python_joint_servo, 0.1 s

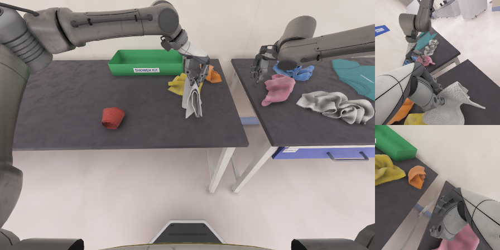R joints 108 71 -118 106 71 -40 68, 729 -317 132, 0 0 -100, 100 1 0, 34, tips 14 26 134, 24 76 136, 7 76 135, -11 76 132. L joints 95 45 -74 99 110 -55 -11, 625 -37 173, -1 0 -100, -12 99 0, 4, tips 16 -34 135, 25 -53 135, 6 -56 137, -11 -49 130. Torso joints 584. Base. Head 0 49. Camera 134 -1 480, 66 0 -75, 0 -100 0
right.servo_j([1.884, 1.244, -2.054, 1.842, 1.231, -0.703, 1.190])
right.gripper.move(0.034)
right.move_thumb(0.014, 0.026, 0.134)
right.move_index(0.024, 0.076, 0.136)
right.move_middle(0.007, 0.076, 0.135)
right.move_ring(-0.011, 0.076, 0.132)
left.servo_j([1.657, 0.781, -1.289, 1.730, 1.912, -0.953, -0.198])
left.gripper.move(0.004)
left.move_thumb(0.016, -0.034, 0.135)
left.move_index(0.025, -0.053, 0.135)
left.move_middle(0.006, -0.056, 0.137)
left.move_ring(-0.011, -0.049, 0.130)
torso.move(0.584)
base.move(0.000, 0.000, 0.000)
head.move(0.001, 0.850)

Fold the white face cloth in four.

right.move_ring(-0.011, 0.076, 0.131)
left.servo_j([1.657, 0.781, -1.289, 1.730, 1.912, -0.953, -0.196])
left.gripper.move(0.000)
left.move_thumb(0.023, -0.081, 0.111)
left.move_index(0.018, -0.028, 0.121)
left.move_middle(0.005, -0.039, 0.127)
left.move_ring(-0.011, -0.046, 0.129)
head.move(0.002, 0.849)
